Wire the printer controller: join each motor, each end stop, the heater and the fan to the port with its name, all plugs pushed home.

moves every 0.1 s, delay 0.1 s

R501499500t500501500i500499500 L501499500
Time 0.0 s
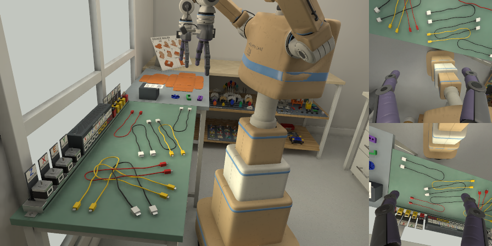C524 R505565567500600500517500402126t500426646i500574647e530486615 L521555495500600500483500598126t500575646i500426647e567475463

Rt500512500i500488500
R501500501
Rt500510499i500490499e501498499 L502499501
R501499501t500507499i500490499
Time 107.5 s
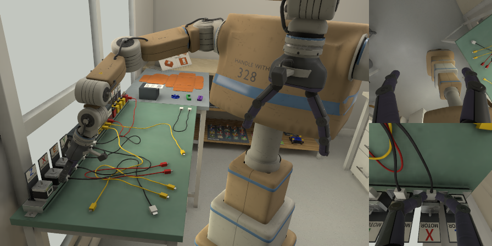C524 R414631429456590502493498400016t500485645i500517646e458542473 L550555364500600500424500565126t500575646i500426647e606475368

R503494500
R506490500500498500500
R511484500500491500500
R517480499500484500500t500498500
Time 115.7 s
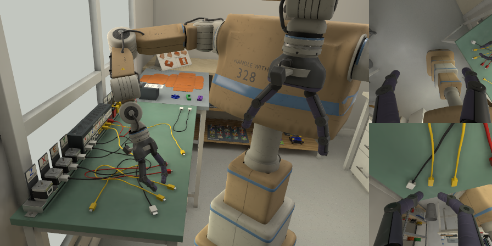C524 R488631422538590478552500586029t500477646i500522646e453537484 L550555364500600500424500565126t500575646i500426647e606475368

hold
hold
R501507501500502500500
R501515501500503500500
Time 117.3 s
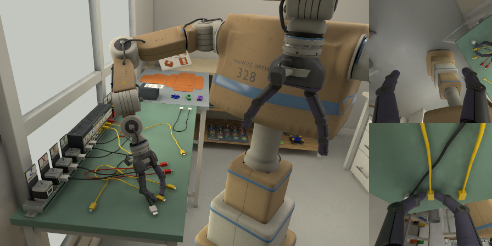C524 R487641421536590475556501583015t500483646i500514646e455544483 L550555364500600500424500565126t500575646i500426647e606475368

Rt500506500i500495500
Ri500495500
Rt500508497i500490496
Rt500523488i500470482
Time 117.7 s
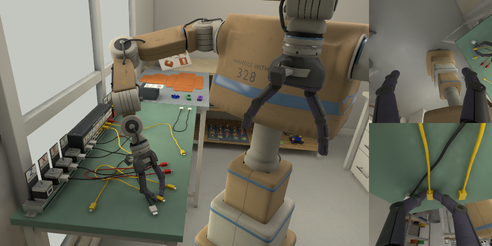C524 R487641421536590474556501583011t500484647i500511647e455544483 L550555364500600500424500565126t500575646i500426647e606475368

Rt500535477i500455464
Rt500537474i500452458
R502497503501500500500
R502491504501502501500t500536476
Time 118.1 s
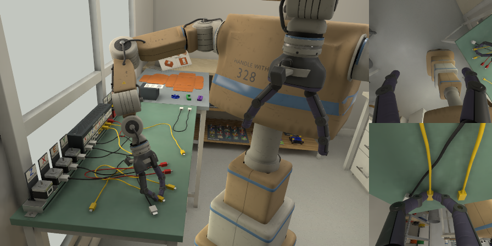C524 R488642422536590475556500583007t500488645i500511646e455544483 L550555364500600500424500565126t500575646i500426647e606475368

R499479507503508503500t500533479i500453462
R496471513506515506500t500528484i500458470e494478510
R491468524510524508500t500523488i500465478e494474512
R486472533512531509500t500522489i500466479
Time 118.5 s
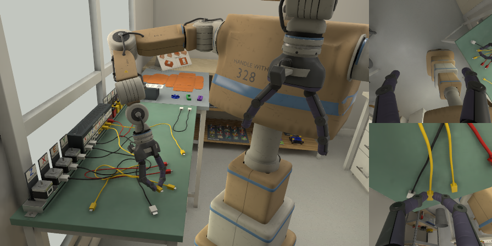C524 R485631428523594476573500569007t500487645i500511646e452536488 L550555364500600500424500565126t500575646i500426647e606475368

R482477540514534509500t500526486i500462474
R480482543515534507500t500530482i500458469
R478486545514535504500t500533479i500455463
R477489547512537502500t500536476i500452458
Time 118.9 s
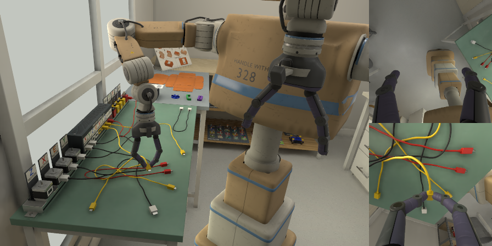C524 R475624446503599488597500524007t500487645i500510646e450529496 L550555364500600500424500565126t500575646i500426647e606476368

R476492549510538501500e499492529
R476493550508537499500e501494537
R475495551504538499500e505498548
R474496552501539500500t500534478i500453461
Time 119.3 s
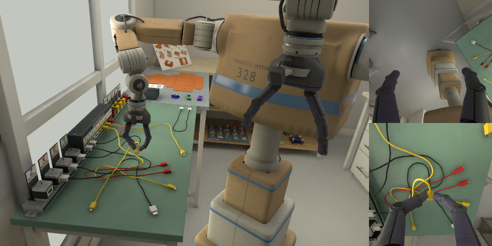C524 R463621467500600498595500469007t500487645i500510646e451527514 L550555364500600500424500565126t500575646i500426647e606475367

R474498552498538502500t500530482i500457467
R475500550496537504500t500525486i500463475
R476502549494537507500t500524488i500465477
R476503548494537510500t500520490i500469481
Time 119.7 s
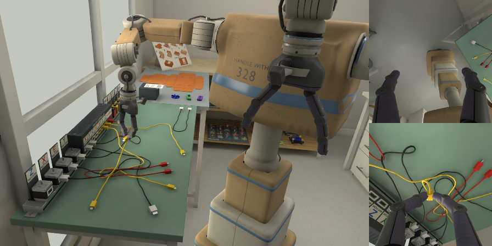C524 R450622488493600493563499423007t500487645i500511646e460529540 L550555364500600500424500565126t500575646i500426647e606475367

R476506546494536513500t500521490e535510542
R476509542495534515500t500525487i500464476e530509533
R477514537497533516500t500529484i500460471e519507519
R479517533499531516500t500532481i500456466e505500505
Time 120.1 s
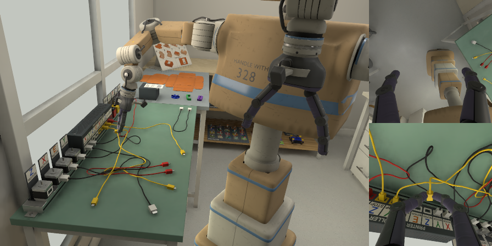C524 R438626506470595495516500401007t500487645i500510646e472533555 L550555364500600500424500565126t500575646i500426647e606476368

R484515522500523513500t500535477i500453460e495498495
R490511512501515509500t500536476i500452458e488498490
R496506504500507505500e491498492
R501502501500502502500t500534478i500453461
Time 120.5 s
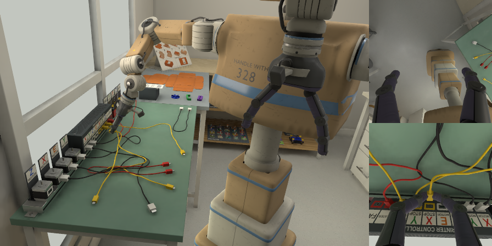C524 R432632512457590504491500400007t500487645i500511646e470532553 L550555364500600500424500565126t500575646i500426647e606476368

Rt500529483i500458469
Rt500523488i500465477
Rt500518492i500472484
Rt500517493i500473485
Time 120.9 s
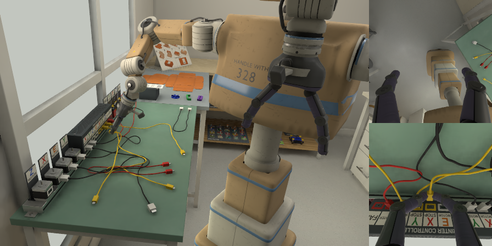C524 R432632513456590504491500400007t500487645i500511646e470532553 L550555364500600500424500565126t500575646i500426647e606476368

R501498499
hold
hold
hold
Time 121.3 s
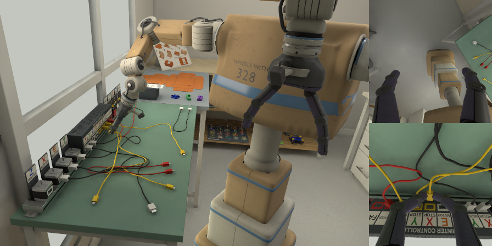C524 R432632512456590504491500400008t500486646i500510646e470532553 L550555364500600500424500565126t500575646i500426647e606476368

hold
hold
hold
R493498499502502499500
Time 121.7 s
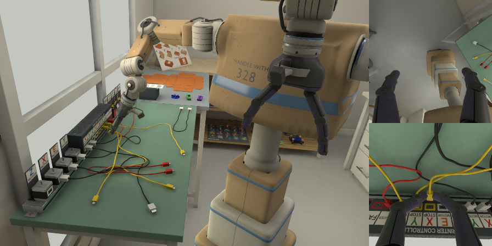C524 R432632512456590504491500400008t500486646i500510646e470532553 L550555364500600500424500565126t500575646i500426647e606476368

R485497500503504498500
R483496500503503498500
R487497501
R492498502
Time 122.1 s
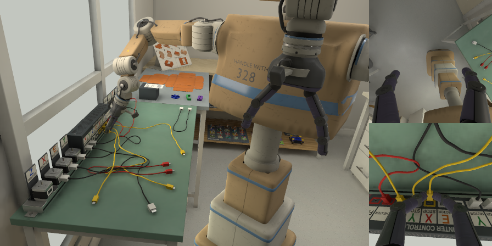C524 R426631512459591509487504401008t500486646i500511646e466532548 L550555364500600500424500565126t500575646i500426647e606476368

R496498502
R498498501
R499498500
R498498500
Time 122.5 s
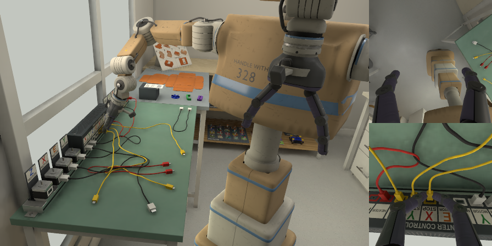C524 R424631512459591509488504401008t500486646i500511646e465532548 L550555364500600500424500565126t500575646i500426647e606476368

R498499501
R498499501
R496499500t500522489i500468481
R495499500t500526486i500464476
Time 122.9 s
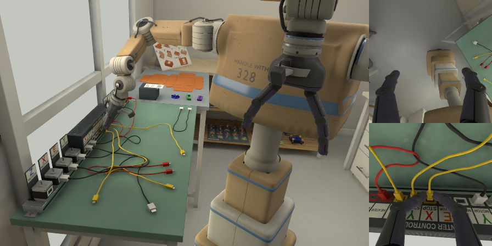C524 R423632513459591509488504401008t500486646i500510646e465532547 L550555364500600500424500565126t500575646i500426647e606476368

R494498500t500529483i500460471
R494498501t500532480i500456466
R495499501t500535477i500453460
R494498501t500536476i500452458
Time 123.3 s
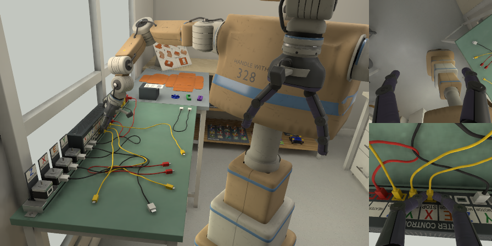C524 R421632513459591509488504401007t500487645i500510645e465532547 L550555364500600500424500565126t500575646i500426647e606476368

R493497501
hold
hold
R498498500t500528484i500460472
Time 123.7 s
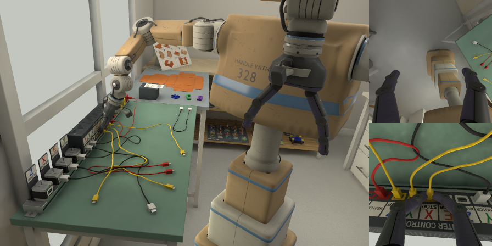C524 R421632513460591509488504401007t500487645i500510645e465532547 L550555364500600500424500565126t500575646i500426647e606476368

R501498500500500501500t500510496i500484493
R502498500500500500500t500499500i500501500
R502498501t500497500i500503500
R502495501t500496500i500504500
